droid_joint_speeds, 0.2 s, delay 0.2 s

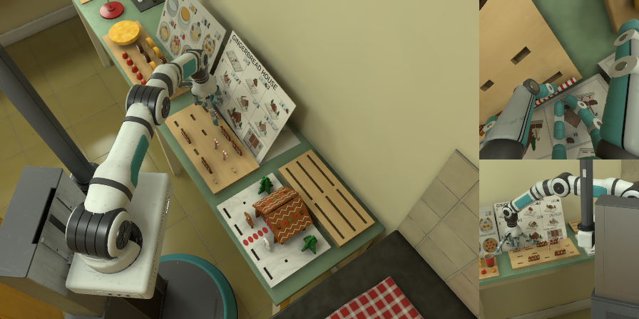R joints -82 82 43 -4 52 47, 172 721 47, 7 5 -100, 79 61 9, 22, tips 0 -19 146, 113 -37 129, 11 15 147, -11 15 146, -113 -36 129. Torso joints 865. Base. Camera 463 -302 1370, -9 50 -86, 99 9 -6

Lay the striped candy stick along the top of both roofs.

[0.00, 0.03, -0.04, 0.00, 0.01, 0.00, 0.87, 0.000, 0.000, 0.000, 0.000, 0.000, 0.000, 0.000, 0.000, 0.000, 0.000, 0.000, 0.000, 0.000, 0.000, 0.000, 0.000, 0.000, 0.000, 0.00]
